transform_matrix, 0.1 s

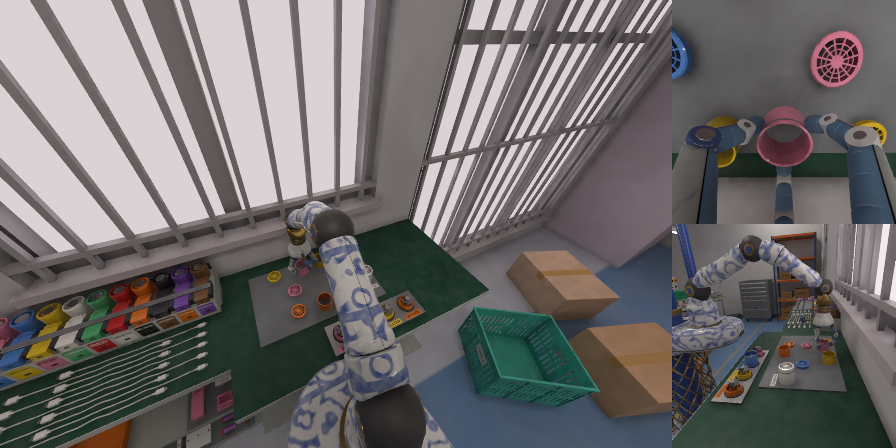R 644 -11 807, 0 0 -100, 50 86 0, 50, tips 0 -32 146, 29 17 146, -29 17 146. Base. Camera 19 116 1549, 70 -32 -63, -42 -91 0
matrix: -0.864 0.504 0.001 0.644 0.504 0.864 0.000 -0.011 -0.001 0.001 -1.000 0.807; gripper: 0.050; thumb: 0.000 -0.032 0.146; index: 0.029 0.017 0.146; middle: -0.029 0.017 0.146
base: 0.000 0.000 0.000

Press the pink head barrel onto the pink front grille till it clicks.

matrix: -0.864 0.503 -0.002 0.601 0.503 0.864 0.000 -0.017 0.002 -0.001 -1.000 0.826; gripper: 0.035; thumb: 0.000 -0.017 0.141; index: 0.010 0.005 0.139; middle: -0.010 0.006 0.139
